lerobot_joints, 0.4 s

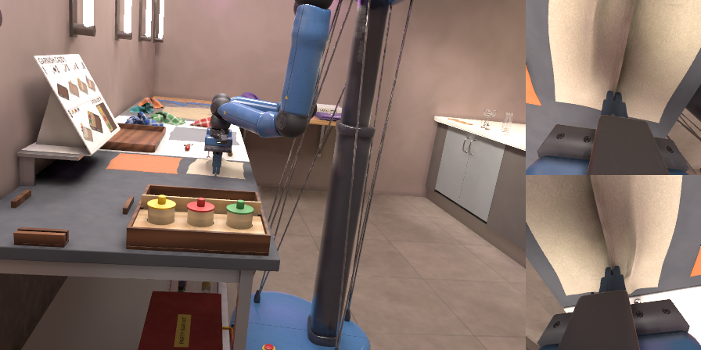R joints -10 -10 105 0 -95 -88, 366 -166 863, 0 0 -100, 99 14 0, 2. L joints -41 -2 97 0 -95 -41, 344 -9 863, 1 0 -100, -99 -14 -1, 2. Torso joints 796. Base. Camera 115 1556 1286, 4 -97 -26, -99 -7 10
{"right_j1.pos": -9.9, "right_j2.pos": -10.3, "right_j3.pos": 105.2, "right_j4.pos": 0.0, "right_j5.pos": -94.9, "right_j6.pos": -88.0, "right_grip.pos": 2, "left_j1.pos": -40.5, "left_j2.pos": -1.8, "left_j3.pos": 96.7, "left_j4.pos": -0.2, "left_j5.pos": -94.5, "left_j6.pos": -41.5, "left_grip.pos": 2, "t1.pos": 795.5, "forward.pos": 0.0, "left.pos": 0.0, "turn_left.pos": 0.0}

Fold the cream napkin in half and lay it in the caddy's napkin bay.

{"right_j1.pos": -9.8, "right_j2.pos": -11.0, "right_j3.pos": 107.2, "right_j4.pos": 0.1, "right_j5.pos": -95.4, "right_j6.pos": -88.1, "right_grip.pos": 3, "left_j1.pos": -40.8, "left_j2.pos": -2.2, "left_j3.pos": 98.3, "left_j4.pos": -0.6, "left_j5.pos": -95.4, "left_j6.pos": -41.2, "left_grip.pos": 3, "t1.pos": 795.3, "forward.pos": 0.0, "left.pos": 0.1, "turn_left.pos": 0.0}
